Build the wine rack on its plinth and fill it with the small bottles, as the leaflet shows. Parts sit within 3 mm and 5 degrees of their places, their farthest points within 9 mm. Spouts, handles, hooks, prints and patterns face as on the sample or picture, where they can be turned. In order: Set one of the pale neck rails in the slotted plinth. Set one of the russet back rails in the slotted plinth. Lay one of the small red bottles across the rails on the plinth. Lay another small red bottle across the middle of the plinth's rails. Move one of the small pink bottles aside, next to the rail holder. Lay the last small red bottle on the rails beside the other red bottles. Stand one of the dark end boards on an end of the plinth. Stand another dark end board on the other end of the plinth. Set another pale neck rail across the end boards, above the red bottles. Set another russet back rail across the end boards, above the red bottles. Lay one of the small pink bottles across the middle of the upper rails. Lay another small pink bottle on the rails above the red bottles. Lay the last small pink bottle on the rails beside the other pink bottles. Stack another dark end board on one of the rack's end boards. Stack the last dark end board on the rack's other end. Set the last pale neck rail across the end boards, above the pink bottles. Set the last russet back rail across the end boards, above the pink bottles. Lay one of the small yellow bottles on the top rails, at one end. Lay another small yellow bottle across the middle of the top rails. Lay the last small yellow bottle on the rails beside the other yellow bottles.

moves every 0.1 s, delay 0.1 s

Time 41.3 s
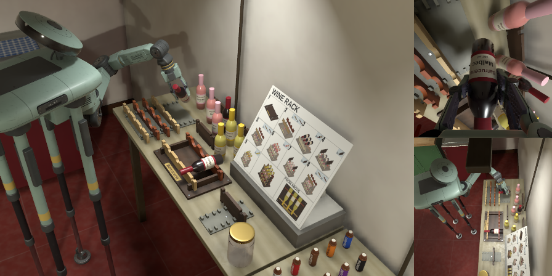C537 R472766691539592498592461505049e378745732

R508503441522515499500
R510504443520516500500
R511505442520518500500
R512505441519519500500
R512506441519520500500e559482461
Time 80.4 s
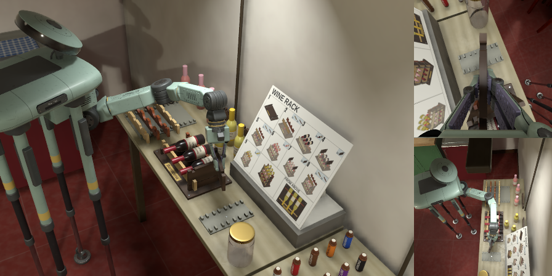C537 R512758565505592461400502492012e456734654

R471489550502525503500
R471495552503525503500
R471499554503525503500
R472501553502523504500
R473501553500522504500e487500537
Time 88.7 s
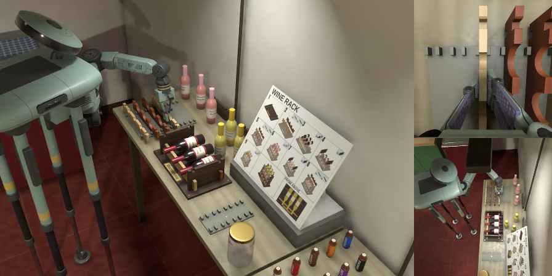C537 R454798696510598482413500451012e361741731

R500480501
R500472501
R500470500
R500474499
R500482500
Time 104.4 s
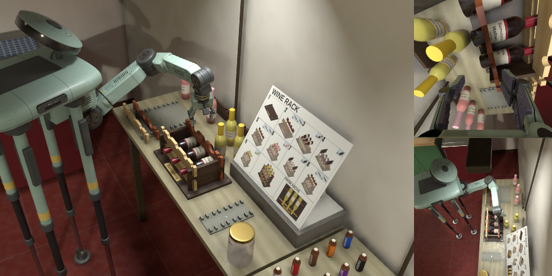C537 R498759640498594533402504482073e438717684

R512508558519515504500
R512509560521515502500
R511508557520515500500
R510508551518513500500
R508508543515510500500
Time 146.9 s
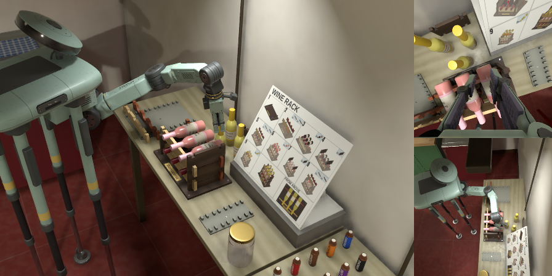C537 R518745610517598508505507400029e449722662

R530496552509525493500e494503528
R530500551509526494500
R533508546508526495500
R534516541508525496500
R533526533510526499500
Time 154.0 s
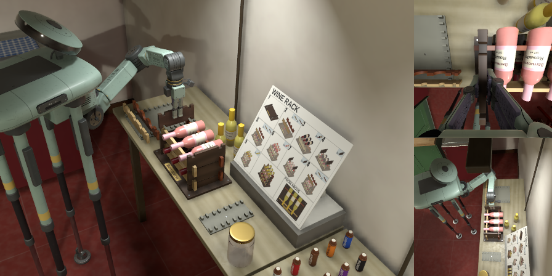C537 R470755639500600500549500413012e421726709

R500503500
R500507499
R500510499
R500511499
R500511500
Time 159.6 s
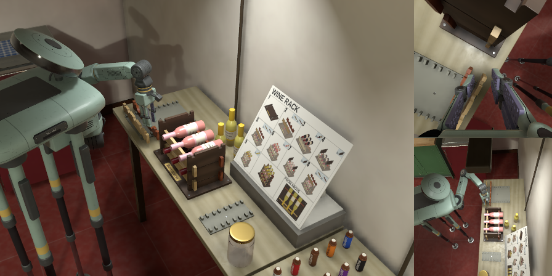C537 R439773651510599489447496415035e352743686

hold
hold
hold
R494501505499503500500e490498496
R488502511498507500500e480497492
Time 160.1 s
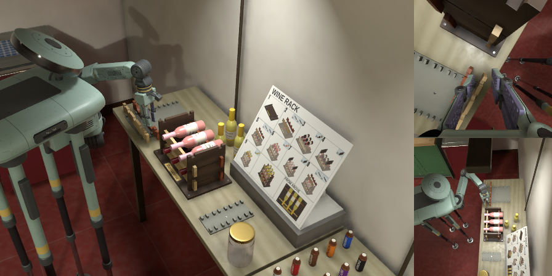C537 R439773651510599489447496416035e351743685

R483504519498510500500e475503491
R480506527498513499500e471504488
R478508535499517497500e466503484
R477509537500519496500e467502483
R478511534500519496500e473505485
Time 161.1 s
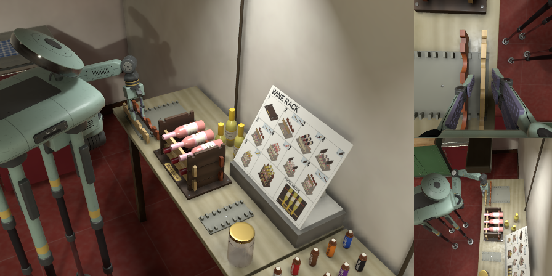C537 R420783676510598481413499450035e327746673

R500500500
hold
hold
hold
R500510500
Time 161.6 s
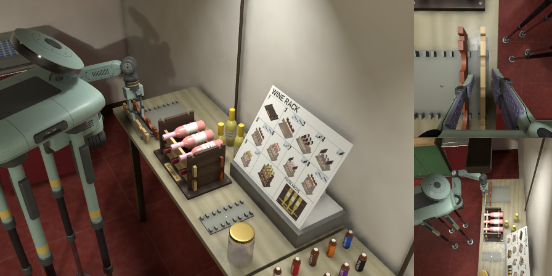C537 R420783676510598482413500450035e327746673

R500521500500500500486
R500528500
R500528500
R500523500
R500516499
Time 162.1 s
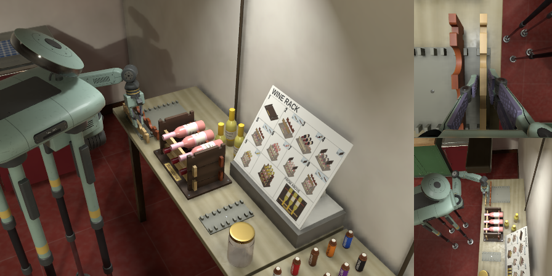C537 R420796676510598482413500450021e326753673

R500508499
hold
hold
R500500500500500500479
hold
hold
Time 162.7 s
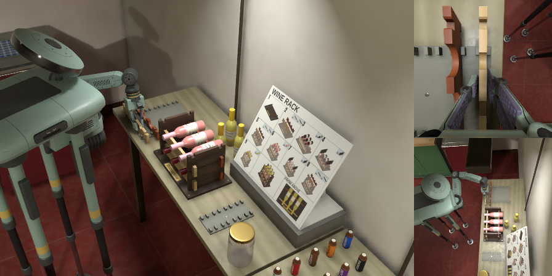C537 R420798676510598482413500450015e326754673

hold
hold
hold
hold
hold
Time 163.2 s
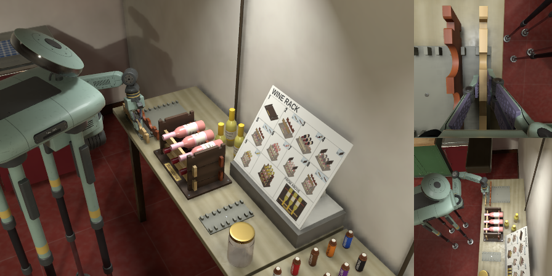C537 R420798676510598482413500450012e326754673

R500496500
R500489500
R500480501
R500472500
R500470500
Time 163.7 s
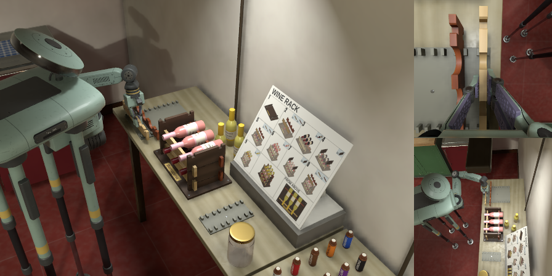C537 R420790676510598482413500450012e326750673

R500474500
R500482500
hold
hold
hold
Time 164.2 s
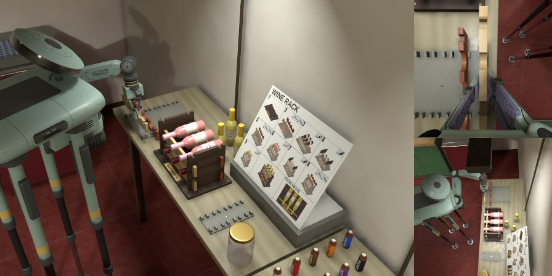C537 R420783676510598482413500450012e327746673

hold
R501493496
R503485491
R506478481
R510474473500501500500
R514471464e513473501
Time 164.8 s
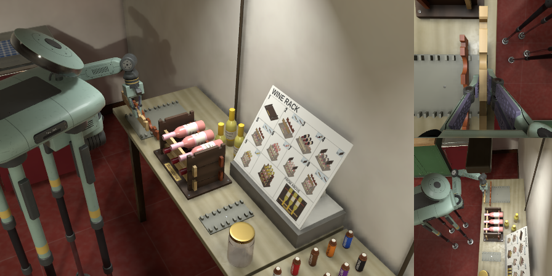C537 R422776670510598482413500450012e330740674

R516469458500501500500e516469500
R517469454e520469500
R519470453e524469500
R522470453e531473504
R523471454e541483512
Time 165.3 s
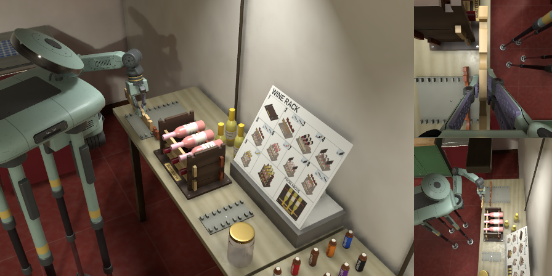C537 R432760647510598483413500451012e342723674

R527473454e553490517
R530476456e564495518
R534479457500500499500e571497515
R538481457e575496508
R540486457e575496500
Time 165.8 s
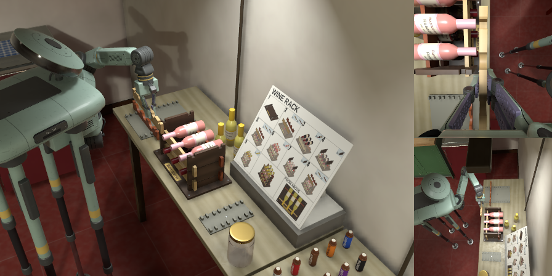C537 R448746624510598483413501451012e377719682

R540491458499500499500e574500494
R540497459e571504489
R540501460e565505484
R536505464e555504482
R530508470500499500500e546509484
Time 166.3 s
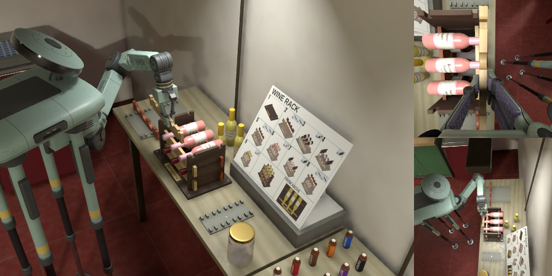C537 R470744602510598483413500451012e413719676

R521511479e531510490
R513512488
R506507496
R502503499
hold
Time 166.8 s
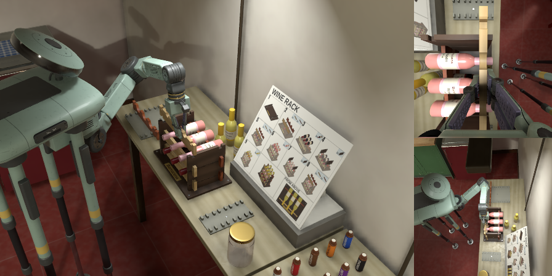C537 R478748594510598483413500451012e423722672

hold
hold
hold
R500499501
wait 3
R499503500499500500500
R499507499499499500500
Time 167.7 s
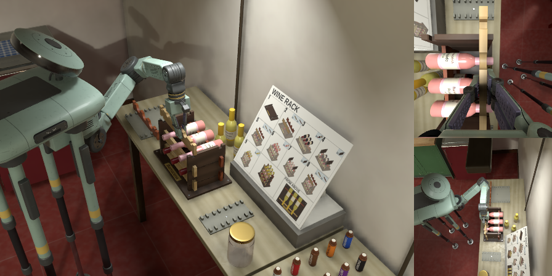C537 R478749594510598482413500451012e422722673

R500510500
R500511500
R500511500
R500510500
R500510500
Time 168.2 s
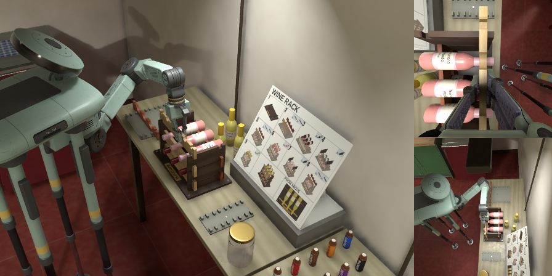C537 R478754594511598482413500450012e422725674

R500509500
R500508500
R500507500
R500505500
hold
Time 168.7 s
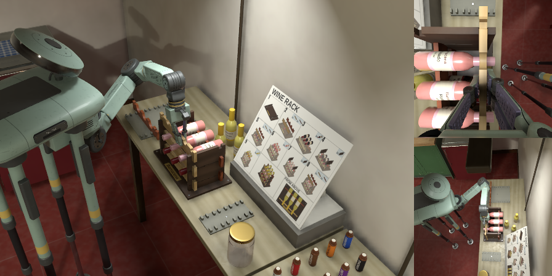C537 R478757594511598482413500450012e422726675

hold
R500502500500500500511
R500499500
R500492500
R500482500
R500474500
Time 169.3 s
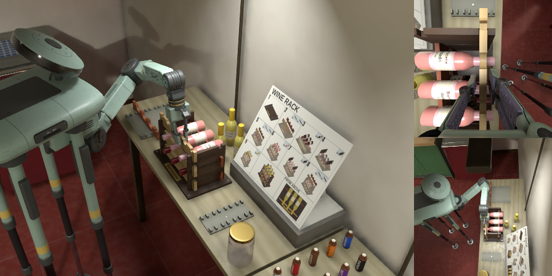C537 R478753594511598482413500450023e422724674

R499469501500500500512
R495473507
R491479516
R484486528
R479489538500501499500
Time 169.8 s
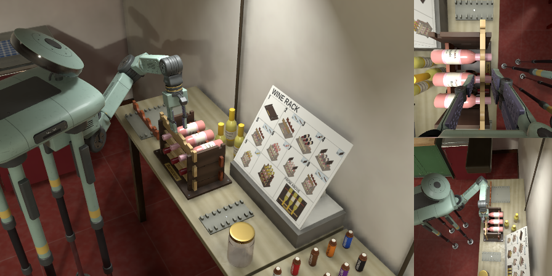C537 R474741601511598482413500450035e417721675

R474492545
R472496549
R472501551500500501500e452513520
R471505552e441507516
R472510552500500502500e437504511
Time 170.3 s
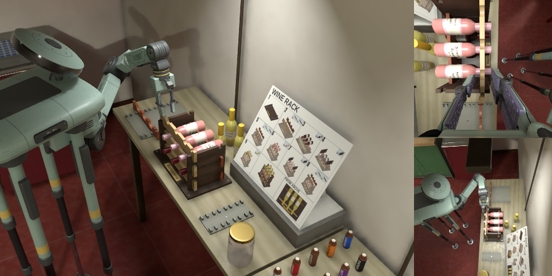C537 R459739626512597481413501451035e392728686

R474515550e439503505
R477521550e440504501
R480525548e447505497
R482529547e453510496
R482533546501499500500e455509493
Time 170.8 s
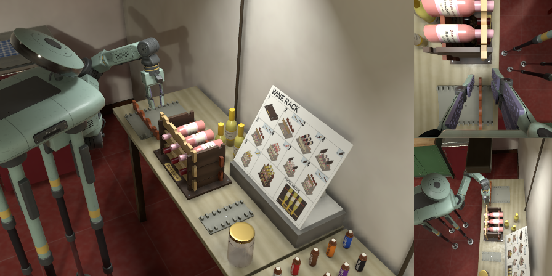C537 R446751652510598481413499451035e362732686

R481536543e458510492
R481536541e462507490
R481537540e469515493
R482538539501500500500e473515493
R485536533e477508492
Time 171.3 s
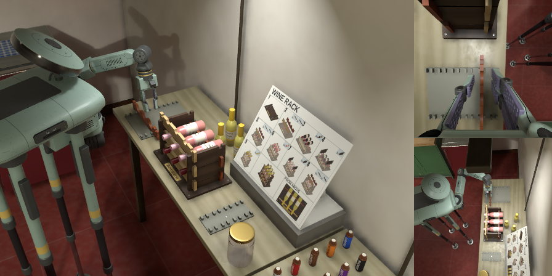C537 R436771674511598481413500450035e343739681

R487532527e482509494
R492525517
R495520511
R498510505
hold
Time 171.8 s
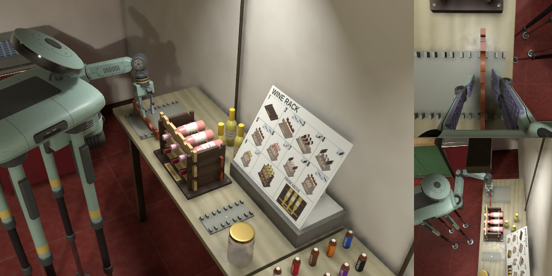C537 R431783683511598481413500450035e338744680

hold
hold
hold
R501511499
R501522499501500500486
R501528500
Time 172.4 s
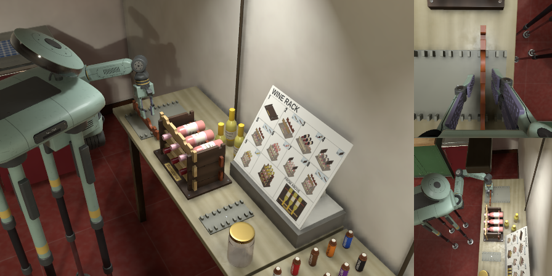C537 R431788683510598482413500450033e338746680

R500528500
R500523500
R500516500
R500508500
hold
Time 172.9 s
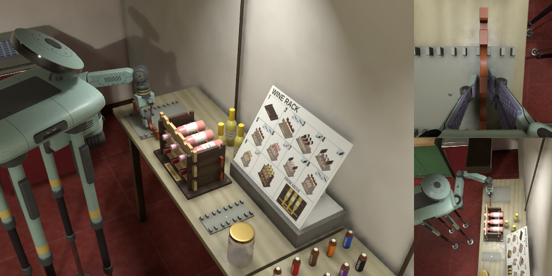C537 R432798683510598482413500450021e337752680

hold
R500500500500500500479
hold
hold
hold
hold
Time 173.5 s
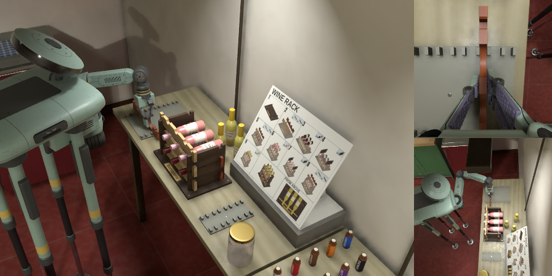C537 R432798683510598482413500450012e337752680

hold
hold
hold
R500498500
R500492500
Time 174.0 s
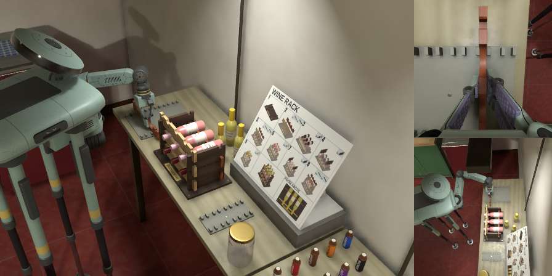C537 R432798682510598482413500450012e337752680

R500485500
R500476500
R500470500
R500472500
R500477500
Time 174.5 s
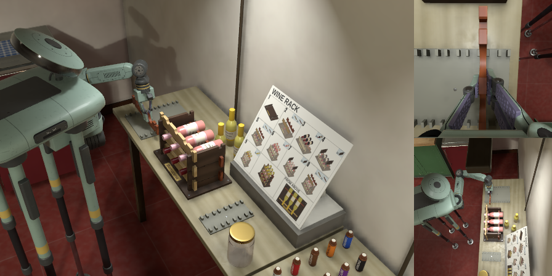C537 R431787683511598483413501450012e338746680

R500488500
R500496500
R500500500
hold
R500498500
R501492499
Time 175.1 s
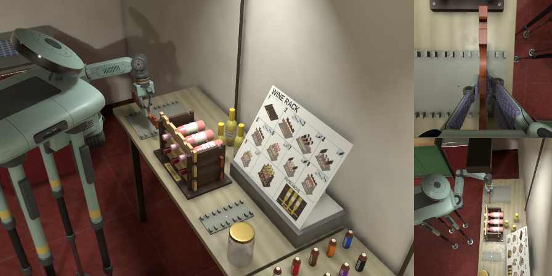C537 R431783683511598482413500450012e338744680

R504484497
R508474494
R512465490499501500500
R518459486
R523454482498500499500e525471501
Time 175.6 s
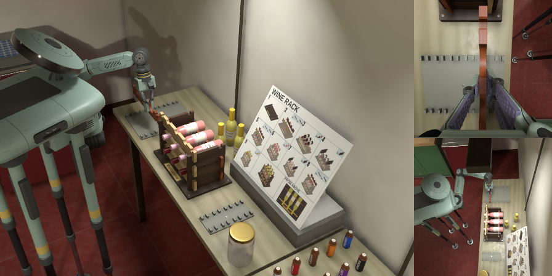C537 R436770679510598482413500451012e345736681

R526453478e527469499
R527456475499500499500e530471498
R531462470e532472497
R534468466e537476498
R536477462e543488503
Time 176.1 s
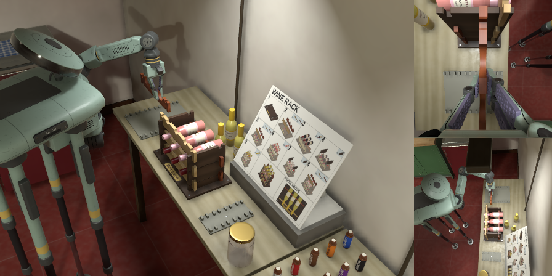C537 R451747666511597480413500451012e362720680

R537485460501500500500e549498506
R539491458e551498503
R539496457501499500500e552500500
R539499456e553500496
R539501456e554503494
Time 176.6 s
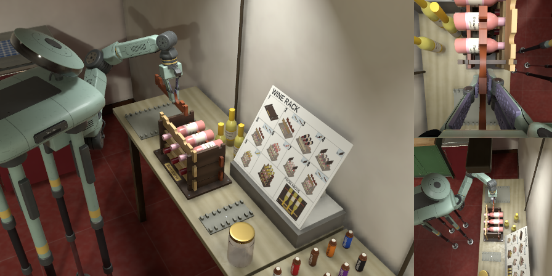C537 R472741645511598482413500450012e390718681

R539503456500500500500e554503490
R539505457e550499485
R538506458e549502482
R536507459e549507481
R532509463500501500500
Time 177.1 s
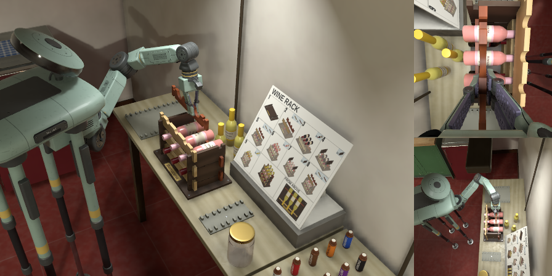C537 R493743622510598482413499450012e418720674

R527509469
R519510478
R512510487
R506507495
hold
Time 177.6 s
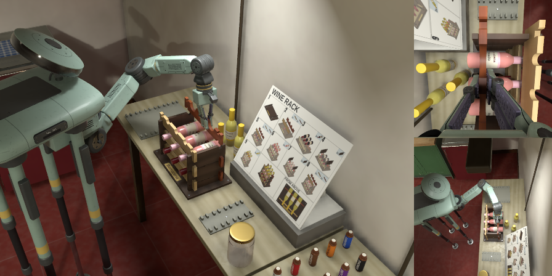C537 R504748609509598482413499451012e429721668

hold
hold
R500503501
R500507501501499500500
R500510501
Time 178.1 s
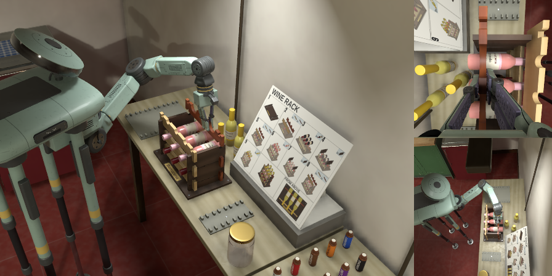C537 R505750609510598482413500450012e429721668

R500511500
R500511500
R500509500
R500509501500500500500
R500509501
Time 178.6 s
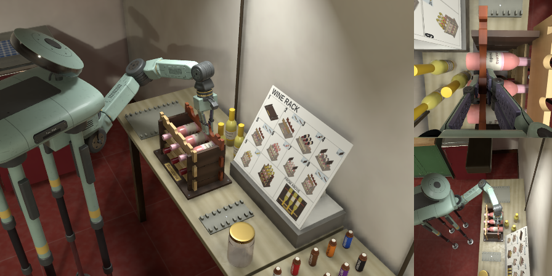C537 R504754609510598483413500450012e429723669

R500510501
R500508500
R500505500
hold
hold
R500502501500500500511
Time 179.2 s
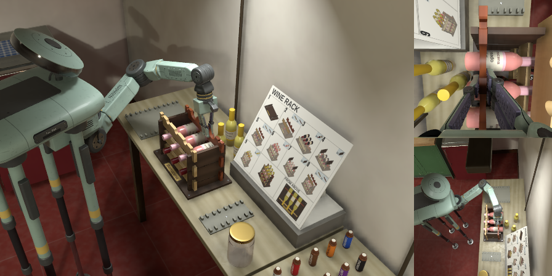C537 R504757609510598483413500450012e428724670

R500499501
R500491500
R500481499
R500474499
R500471501499500500540
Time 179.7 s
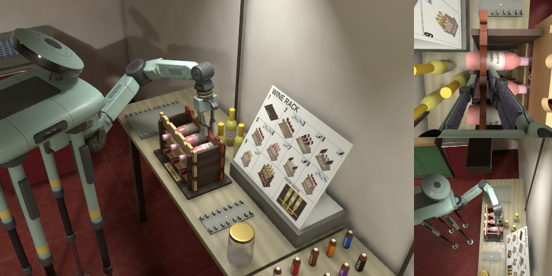C537 R504752609510598482413500450023e429721668

R501476508498500500540
R503482516496500500540
R506490528493500500540
R508495539490500499500
R509500549488500499500
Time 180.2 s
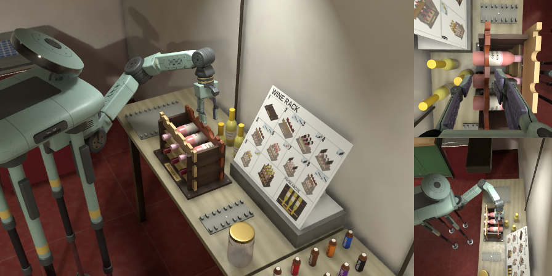C537 R506742618511596475413496450055e426723671

R509504553487500499500
R508510552487499497500
R508517550487498495500
R509524549487497492500
R510529547486496489500
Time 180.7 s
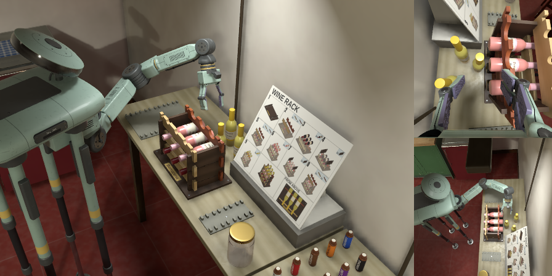C537 R510747645517586452414490451073e419739682

R511531544486494486500
R512533543486494485500
R512531538487494487500
R511527529489495489500
R510522518492496491500
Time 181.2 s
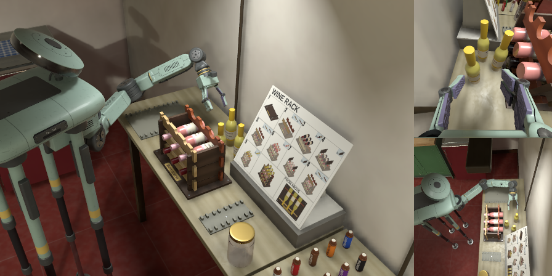C537 R515763668541565436417497444073e410763689

R509518509495497494500
R506509502
R502503500499500499500
hold
hold
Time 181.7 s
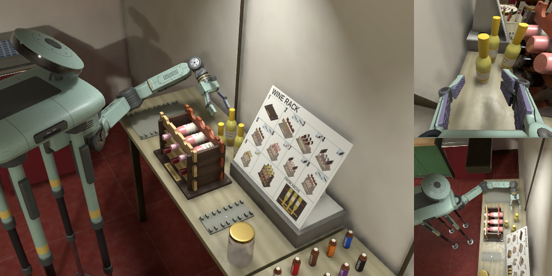C537 R518770672548557433419500442073e409770688

R504505494
R508510487501500501500
R513516480
R515520477
R517521475
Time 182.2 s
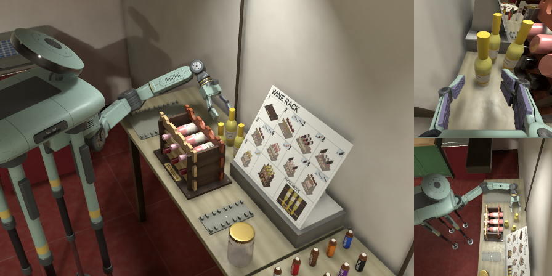C537 R523775666548558434419500442073e412773687

R517521475500500500487
R514518479
R510514483
R508510489
R506506493
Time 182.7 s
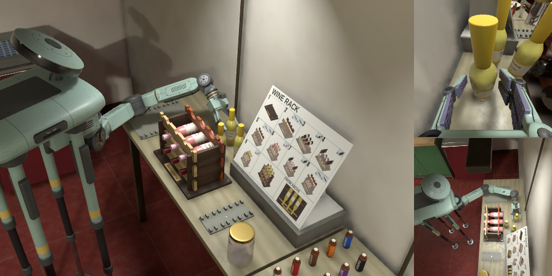C537 R530784655547558434419500442060e416777685

R503503496
hold
hold
R500500500500500500478
R500500500
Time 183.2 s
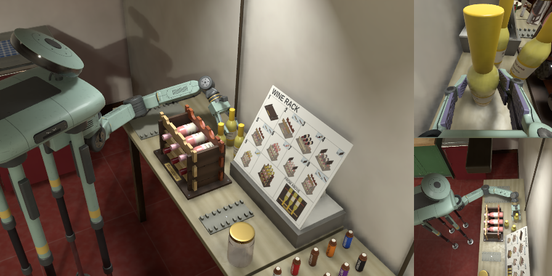C537 R531786653548558434419500442060e417778685

hold
hold
hold
hold
hold
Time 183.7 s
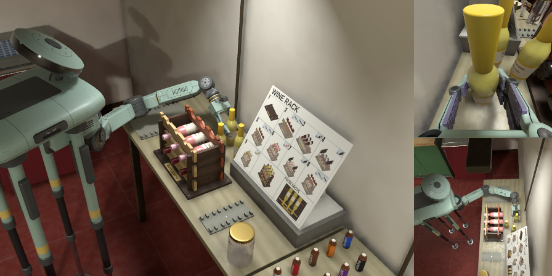C537 R531786653548558434419500442049e417778685

hold
R500499500
R500494500
R500487500
R500479500
R499475500
